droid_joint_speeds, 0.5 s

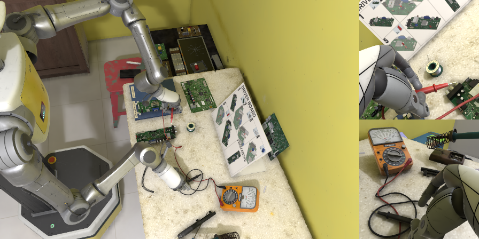R joints 8 12 -26 101 -29 -84 110, 604 -260 45, 47 14 -87, 31 -95 1, 12, tips 16 31 122, 18 71 123, 7 47 80, -11 44 71. L joints 84 39 -105 98 -141 48 -88, 614 64 89, 2 -1 -100, -97 24 -2, 0, tips 18 -43 122, 20 -63 124, 7 -48 68, -11 -46 60. Torso joints 662. Base. Camera 437 -728 1279, 14 53 -84, 97 -22 3

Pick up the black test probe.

[-0.01, -0.01, 0.01, 0.00, -0.01, 0.00, 0.02, 0.88, 0.000, 0.000, 0.000, 0.000, 0.000, 0.000, 0.000, 0.000, 0.000, 0.000, 0.000, 0.000, 0.00, 0.00, 0.00, 0.00, 0.00, 0.00, 0.00, 1.00, 0.000, 0.000, 0.000, 0.000, 0.000, 0.000, 0.000, 0.000, 0.000, 0.000, 0.000, 0.000, 0.000, 0.000, 0.000, 0.000]
